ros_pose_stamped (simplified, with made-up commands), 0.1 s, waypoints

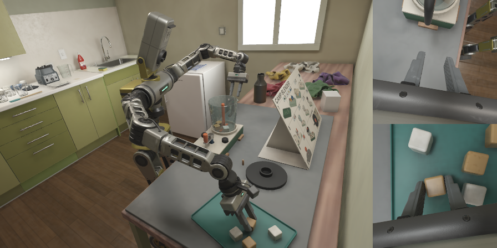R 601 -531 979, 43 -13 -89, -29 -96 0, 34. L 459 189 1127, -14 -49 -86, -96 28 0, 33. Base. Camera 620 -995 1589, -34 82 -47, 94 32 -12
right_pose: {position: {x: 0.6005, y: -0.5309, z: 0.9794}, orientation: {x: 0.962, y: -0.143, z: 0.231, w: 0.034}}
right_gripper: {position: 0.0338}
left_pose: {position: {x: 0.4588, y: 0.1887, z: 1.1271}, orientation: {x: 0.580, y: -0.771, z: 0.160, w: 0.209}}
left_gripper: {position: 0.0329}
base: {forward: 0.0000, left: 0.0000, turn_left: 0.000}

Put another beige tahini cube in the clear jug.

right_pose: {position: {x: 0.5998, y: -0.5311, z: 0.9795}, orientation: {x: 0.961, y: -0.148, z: 0.231, w: 0.036}}
right_gripper: {position: 0.0293}
left_pose: {position: {x: 0.4588, y: 0.1890, z: 1.1272}, orientation: {x: 0.581, y: -0.770, z: 0.159, w: 0.210}}
base: {forward: 0.0000, left: 0.0001, turn_left: 0.000}
